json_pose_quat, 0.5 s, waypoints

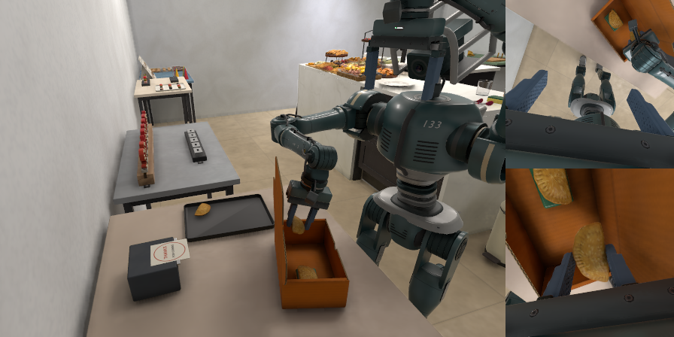R 502 -63 128, 20 -15 -97, 80 -54 25, 43. L 438 125 524, 0 0 -100, 0 -100 0, 110. Base. Camera 1015 470 657, -51 -74 -44, -82 58 -3
{"right": {"position": [0.502, -0.063, 0.128], "rotation": [0.116, 0.876, 0.466, 0.055], "gripper": 0.043}, "left": {"position": [0.438, 0.125, 0.524], "rotation": [0.001, 1.000, 0.001, 0.001], "gripper": 0.110}, "base": [0.000, 0.000, 0.000]}

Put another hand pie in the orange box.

{"right": {"position": [0.514, -0.062, 0.082], "rotation": [0.118, 0.877, 0.461, 0.060], "gripper": 0.042}, "left": {"position": [0.437, 0.125, 0.524]}}
